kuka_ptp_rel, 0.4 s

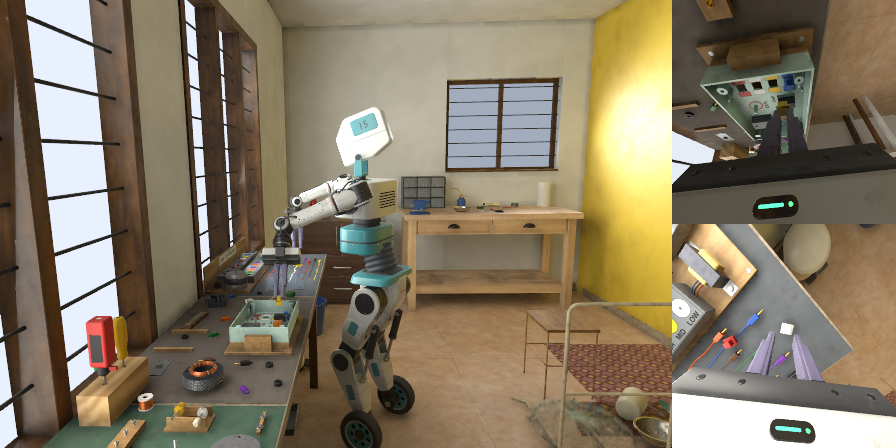R joints 101 17 -118 72 109 -71 72, 547 -109 66, 0 0 -100, -38 -93 0, 33. L joints 72 141 -98 109 59 -70 -79, -27 756 115, -30 51 -81, -86 -51 0, 11. Torso joints 367. Base. Camera -953 1868 576, 52 -84 -15, -85 -53 -2

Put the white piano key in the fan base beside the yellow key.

R: PTP_REL {A1 -0.33, A2 0.04, A3 -0.12, A4 -0.15, A5 -0.16, A6 0.26, A7 0.36}
L: PTP_REL {A1 -0.04, A2 -0.28, A3 -0.13, A4 0.25, A5 -0.19, A6 -0.13, A7 0.57}
L: GRIP(0.0)
